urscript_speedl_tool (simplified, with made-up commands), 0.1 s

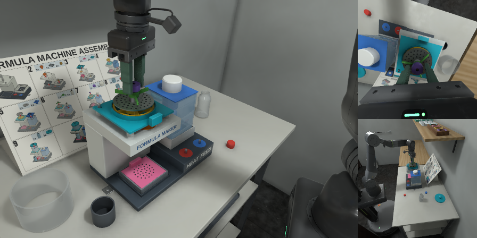R -79 243 508, 0 100 0, -37 0 -93, 38. Base. Camera 516, 5 54 84, 100 -9 0

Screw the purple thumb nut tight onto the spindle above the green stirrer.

speedl(in_tool([0.000, 0.000, 0.000, 0.00, 0.00, 0.00]), a=5)
rq_move(206)
set_base([0.000, 0.000, 0.00])
